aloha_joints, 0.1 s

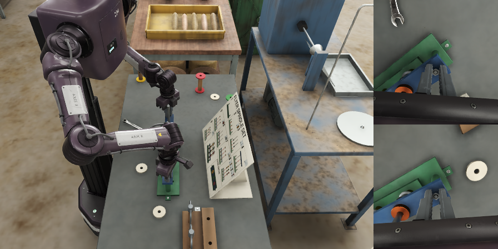R joints 55 51 -86 96 -68 -23 -43, 402 -233 107, -2 1 -100, -12 -99 -1, 11. L joints -23 14 -28 117 13 -89 -8, 292 114 107, 2 -1 -100, 43 90 0, 11. Torso joints 870. Base. Camera 642 -888 1124, -18 68 -72, 96 27 2
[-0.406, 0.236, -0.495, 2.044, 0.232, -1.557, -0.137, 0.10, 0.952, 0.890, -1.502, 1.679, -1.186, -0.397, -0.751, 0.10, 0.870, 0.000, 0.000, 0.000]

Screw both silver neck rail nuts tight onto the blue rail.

[-0.429, 0.200, -0.422, 2.044, 0.018, -1.554, -0.469, 0.00, 0.910, 0.887, -1.446, 1.667, -1.201, -0.418, -0.348, 0.00, 0.871, 0.000, 0.000, 0.000]
